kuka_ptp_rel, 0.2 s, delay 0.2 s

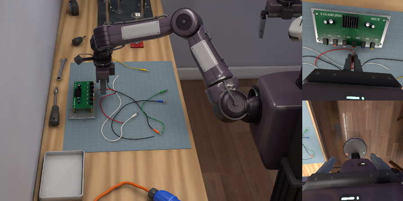R joints 167 5 -132 83 83 103 -50, 306 27 1150, 0 0 -100, 0 -100 0, 110. L joints 134 21 113 77 58 48 -104, 393 630 866, 0 0 -100, 100 0 0, 7. Torso joints 526. Camera -1057 609 1924, 79 -9 -61, -9 -100 3

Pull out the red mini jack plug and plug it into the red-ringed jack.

L: PTP_REL {A1 -0.19, A2 0.21, A3 -0.07, A4 -0.04, A5 -0.02, A6 -0.21, A7 -0.18}
L: GRIP(0.0)
